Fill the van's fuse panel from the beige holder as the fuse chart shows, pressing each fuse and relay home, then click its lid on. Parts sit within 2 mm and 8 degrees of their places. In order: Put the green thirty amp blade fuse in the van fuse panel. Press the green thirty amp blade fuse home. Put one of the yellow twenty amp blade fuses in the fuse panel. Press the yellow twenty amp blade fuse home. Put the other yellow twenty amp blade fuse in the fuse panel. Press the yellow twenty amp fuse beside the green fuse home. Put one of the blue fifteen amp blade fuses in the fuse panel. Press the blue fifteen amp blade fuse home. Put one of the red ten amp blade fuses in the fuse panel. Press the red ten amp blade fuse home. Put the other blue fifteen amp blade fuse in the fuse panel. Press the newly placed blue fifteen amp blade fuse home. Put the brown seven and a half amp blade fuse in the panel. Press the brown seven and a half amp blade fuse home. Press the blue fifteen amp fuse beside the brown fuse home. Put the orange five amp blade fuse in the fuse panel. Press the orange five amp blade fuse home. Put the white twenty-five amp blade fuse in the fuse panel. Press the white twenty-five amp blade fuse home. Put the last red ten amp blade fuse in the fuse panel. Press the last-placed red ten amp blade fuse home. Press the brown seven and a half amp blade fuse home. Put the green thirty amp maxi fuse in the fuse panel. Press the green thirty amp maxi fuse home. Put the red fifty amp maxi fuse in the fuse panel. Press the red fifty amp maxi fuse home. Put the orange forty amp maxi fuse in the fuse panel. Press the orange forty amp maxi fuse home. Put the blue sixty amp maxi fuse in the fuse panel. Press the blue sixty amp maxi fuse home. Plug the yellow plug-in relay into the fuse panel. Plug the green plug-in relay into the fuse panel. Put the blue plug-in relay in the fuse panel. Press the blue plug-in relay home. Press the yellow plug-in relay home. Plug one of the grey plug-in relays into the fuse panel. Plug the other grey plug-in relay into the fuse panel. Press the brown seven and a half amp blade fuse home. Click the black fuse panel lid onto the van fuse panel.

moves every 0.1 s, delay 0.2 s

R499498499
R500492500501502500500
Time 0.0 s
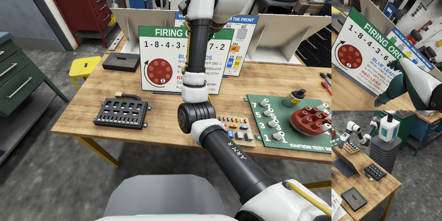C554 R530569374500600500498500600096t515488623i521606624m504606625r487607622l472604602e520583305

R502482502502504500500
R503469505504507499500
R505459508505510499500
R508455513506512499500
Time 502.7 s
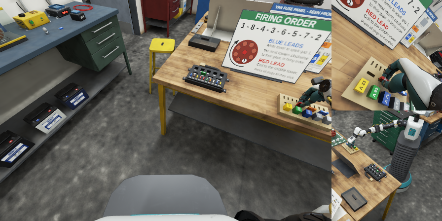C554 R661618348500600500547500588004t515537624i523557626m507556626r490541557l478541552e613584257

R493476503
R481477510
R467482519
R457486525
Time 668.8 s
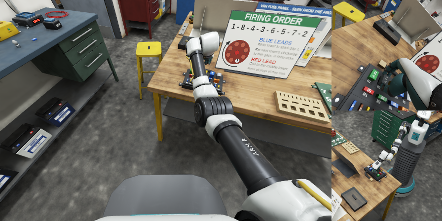C554 R545615409498600497530503595023t515527624i524565626m506566625r490543556l478542551e533581309

hold
hold
R499507498t503521494i498488497m499492497r500499501
R499511498t504532487i497483494m499486494
R499514497t505534486i497482493
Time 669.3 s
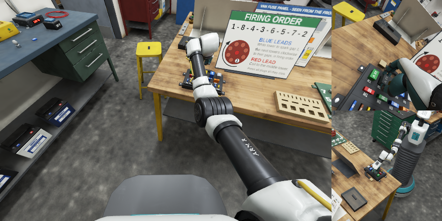C554 R545616409498600497530503595023t515527624i524565626m506566625r490543556l478542551e533582309

R499516497i497481493m500485494r500501500
R499518497
R500519497t504534486r500501499
R500518498
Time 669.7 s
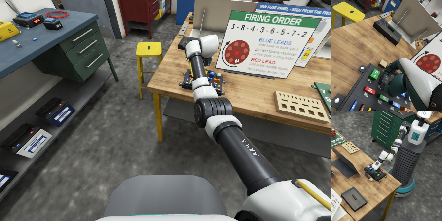C554 R545617410498600499530502595022t515528624i523565625m506565624r490543556l478542551e533582309

hold
hold
R499511498
R499507498
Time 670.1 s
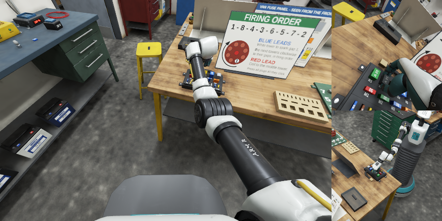C554 R545618410498600499530502595022t515528624i523564625m507565624r490543556l478542551e534583310

R499502499
R499498499
R499496498
R499495498
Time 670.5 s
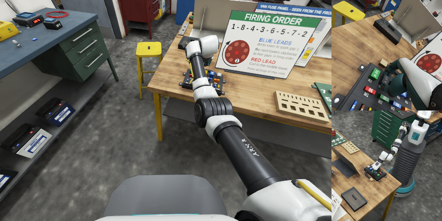C554 R545618409498600497530504595022t515528624i523564625m507564624r490543556l478542551e533582309

hold
hold
R499497499t502518494i499490497m499493497
R499498499t500499500i500499500m500499500
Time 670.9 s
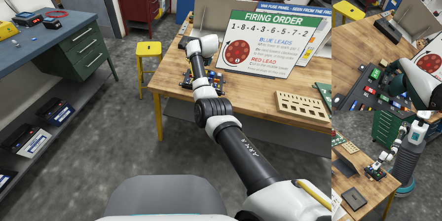C554 R545618408498600497530504595022t515528624i523565625m507565624r490543556l478542551e533582308

Rt500498500i500502500m500502500
R499497498t500496500i500504500m501504500
R499491498t500495500i500506500m500506500r500499502l500499501
R499483498t500496500r500498505l500499503
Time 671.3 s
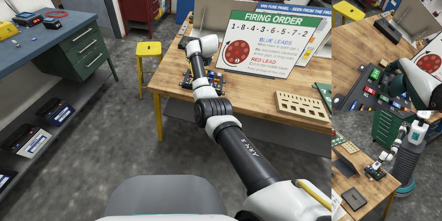C554 R545618409498600497530503595027t515525624i523566626m507566625r490543556l478542551e533582308

R499476499t500499500r500499504l500499503
R499474499r500497504l501499505
R499477499r500498504l500500503
R499484498l500500503
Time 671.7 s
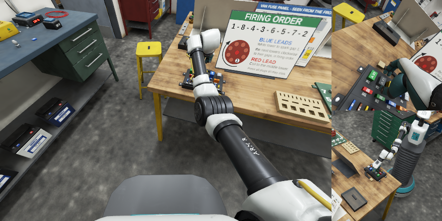C554 R545610409498600497530503595035t515521624i523572626m507572625r490541561l478540555e533579309

R499490498
Rr500500502l500500502
hold
Rr500501502l501499502
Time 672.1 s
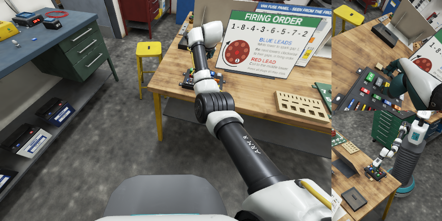C554 R545606409498600497530504595035t515522624i523572626m507572625r490540565l478540558e533578310

R499498499
Rt500499500i500502500m500499500
Rt500492502i499510502m499491496
Rt500480502i496522502m498479480
Rt500472499i493528498m499474461
Rt500475497i494522496m501482461
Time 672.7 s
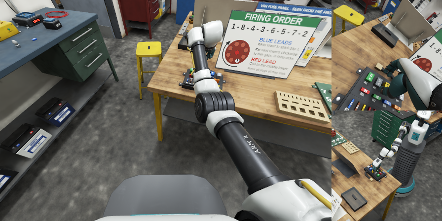C554 R545606409498600497530504595040t515517625i523579627m506566622r490540566l479539560e533578310

Ri495511496
Rm501498490
Ri499503499m500500495
Rm500501495
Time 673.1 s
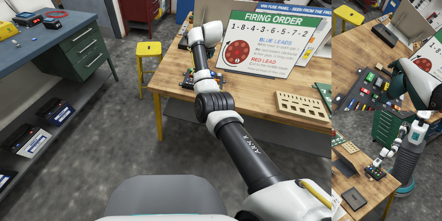C554 R545606409498600497530504595069t515489623i516603625m506543580r490540566l479539560e533578310

R499494497t500511501i500488500
R499485495501500499500i500488501
R499478493502500498500t500514500i500487500
R499476492502501498500t500512500i500488500
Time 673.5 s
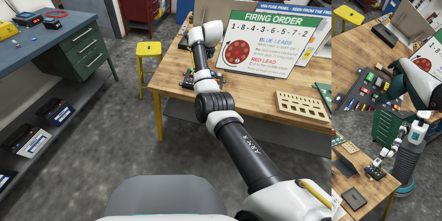C554 R545604408498600497530503595056t515497624i515593625m506544574r490540566l479539560e533578310

R499479492502501499500t500513500i500487500
R500483494t500514500i500487500
R500489495t500512500i500488500
R500493497500500499500t500510500i500489500
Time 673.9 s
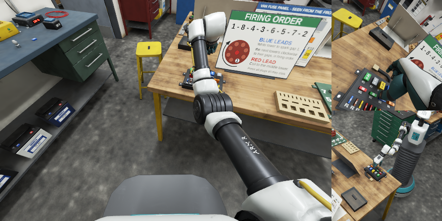C554 R545596406500600500531500595034t515512624i515578625m506544574r490540566l479539560e532579309

Rt500509500i500495500
Rt500498500
Rt501507499i501490498m500500499r500500499l500500499
Rt500504500i500498500m500500501r499500500l500499500
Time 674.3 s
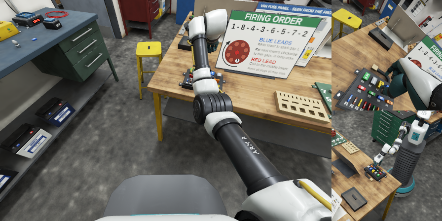C554 R546595405501600500531500595019t515523624i515570625m506544574r490540566l479539560e532579309

Rt500504500m500500501 B498502501
Rt500507499i500494499m500500499l500500499 B492509503
Rt500501500i500501500m500500499l500501500 B484519507
Rt500499500m500500501 B478525509
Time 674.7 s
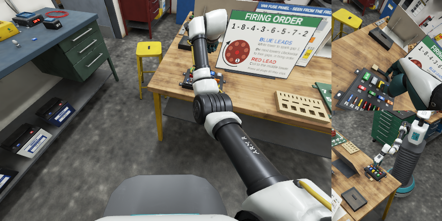C554 R545595405500600500531500595013t515527624i515566625m506544574r490540566l479539560e531579308

Rm500500501r501500500 B479523508
B487514505
R504501502
hold
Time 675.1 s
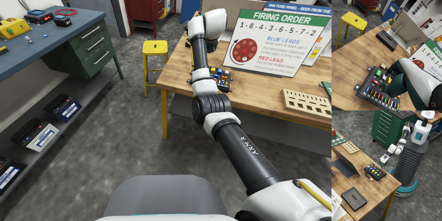C554 R546593406501600500531499595014t515526624i516567625m506544575r490540566l478539560e534579311

hold
hold
hold
hold
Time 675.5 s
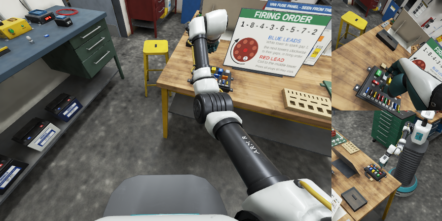C554 R546596406500600499531500595014t515526624i516567625m506544574r491540566l479540560e531578309

hold
hold
hold
hold
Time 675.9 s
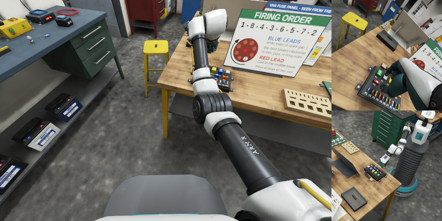C554 R546595406501600500531500595014t515526624i516567625m506544574r491540566l479540560e532579310

R499506494
R499514490
R500522487500501500500
R500523487
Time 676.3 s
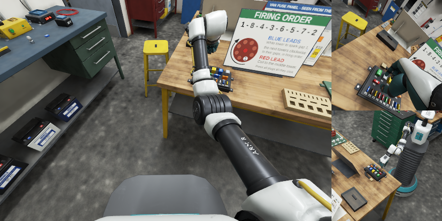C554 R546597404501600500531500595014t515526624i516567625m506544574r491540566l479540560e532580309

R500523487
R500519489
R500514493
R499510496
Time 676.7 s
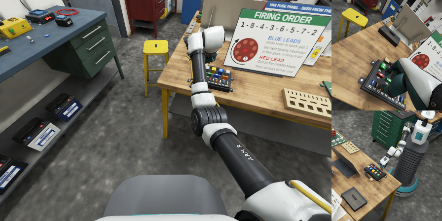C554 R546607399501600500532500595014t515526624i516567625m506544574r491540566l479540560e531591304

R499505498
hold
hold
hold
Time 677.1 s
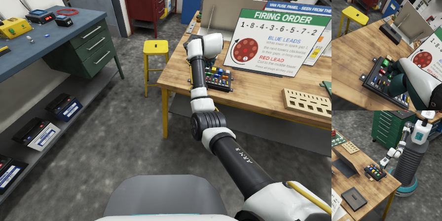C554 R546611399501600500532500595014t515526624i516567625m506544574r491540566l479540560e531593302

R499505499500501501500
R499512499
R499517498
R499516498
R499513498
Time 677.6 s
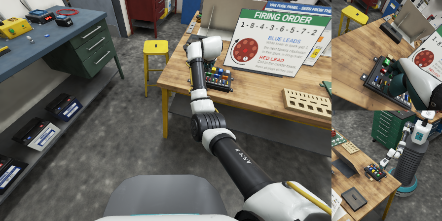C554 R546615399500600500533500595014t515526624i516567625m506544574r491540566l479540560e531595301

R499508499
R499503499
R499500499
hold
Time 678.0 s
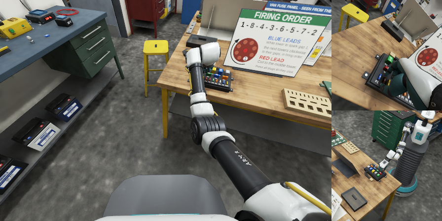C554 R546619398500600500533500594014t515526624i516567625m506544574r491540566l479540560e532596300

Rt500504500i500496500
hold
Rt500504500
Rt500503500i500496500
Rt500503500i500496500
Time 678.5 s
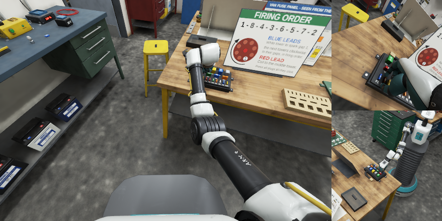C554 R546619398500600500533500594010t515529624i516565625m506543574r491540566l479540560e532597300

Rt500503500i500501500
Rt500499500i500498499
Rt500507498i501491497m500500499r500500499l500500499
Rt501514496i502483495m500500497r500500497l500500497
Rt502519494i503480493l501500497
Rm500500497r500500497
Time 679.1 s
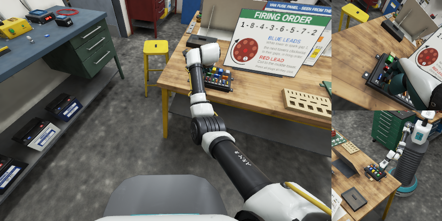C554 R546619398500600500533500595006t515532624i516562625m506544574r491540565l478540559e532597300

Rm500500497r499500497l501501498
Rm500500497l500500498
Rm500500497r500500497l500500498
Rm500500497l500500498
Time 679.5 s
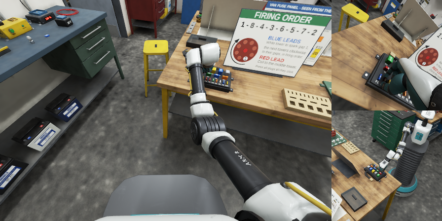C554 R546619398500600500533500594005t515533624i515561625m506544570r490540562l479540556e532597300

Rm500500497r500501497l500501498
hold
R499497499i503481493m500500497r500501498l500501498
R499496499
hold
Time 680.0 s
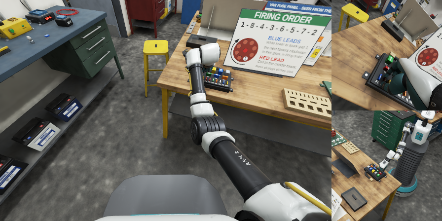C554 R546619398500600500533500594005t515533624i515561625m507544566r490541558l478541553e531597300

R499496499m500501498r499501499l500501499
R499496499501500500500
hold
hold
R499495498
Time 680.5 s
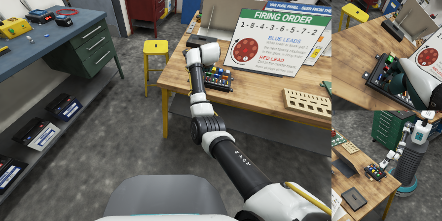C554 R546619398500600500533500595005t515532624i515561625m507545562r490542556l478542551e531597300

hold
hold
hold
R499497499
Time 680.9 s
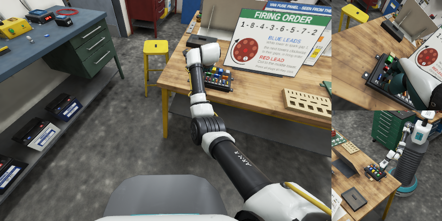C554 R546619398499600500533500595005t515533624i515561625m507545562r490542556l478542551e531597299

R499498499t501514496i502485495r500501499
Rt500505499i501495499r500501500
Rt500499500i500501500r500499500
Rt500497500i500503500r500499500
Rt500496500i500504500
hold
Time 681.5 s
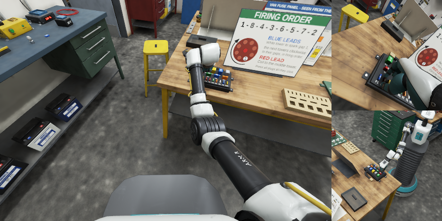C554 R546619398499600501533500595008t515531624i515563626m507545562r490542556l478542551e531597300

Rm500500502r500499502l500499501
Rt500499500m500498507r500499504l501498504
R499497499t500499500m500498508r500499507l500499503
R499491499m500499507l501498505
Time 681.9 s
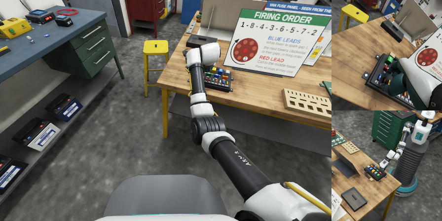C554 R546619399499600500533500594013t515528624i515566626m507545563r490541557l478542552e532597300

R499483499m500500505r500500504l500500503
R499476499m499501503r500500502l500500503
R499473498r500500502l500500502
R499472499m500501502r500500502
